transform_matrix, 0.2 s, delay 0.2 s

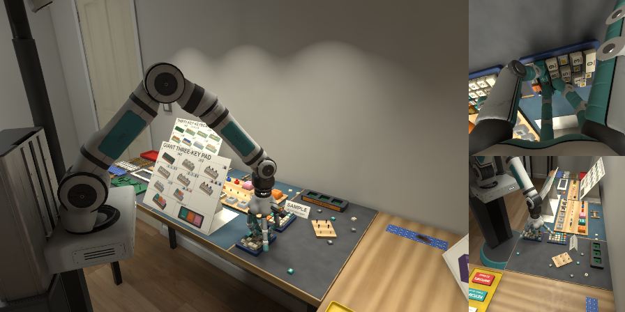R 589 16 41, 0 0 -100, -82 57 0, 21, tips 0 -19 146, 110 -36 132, 10 14 145, -11 15 146, -109 -36 133. Base. Camera 255 -787 644, 26 90 -34, 96 -29 -2
matrix: -0.568 -0.823 -0.001 0.589 -0.823 0.568 -0.002 0.016 0.002 0.000 -1.000 0.041; gripper: 0.021; thumb: 0.000 -0.019 0.146; index: 0.110 -0.036 0.132; middle: 0.010 0.014 0.145; ring: -0.011 0.015 0.146; little: -0.109 -0.036 0.133
base: 0.000 0.000 0.000

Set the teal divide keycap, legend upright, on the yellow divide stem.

matrix: -0.568 -0.823 -0.001 0.589 -0.823 0.568 -0.002 0.017 0.002 0.000 -1.000 0.049; gripper: 0.031; thumb: 0.000 -0.024 0.147; index: 0.113 -0.036 0.129; middle: 0.015 0.020 0.148; ring: -0.013 0.017 0.146; little: -0.113 -0.037 0.129
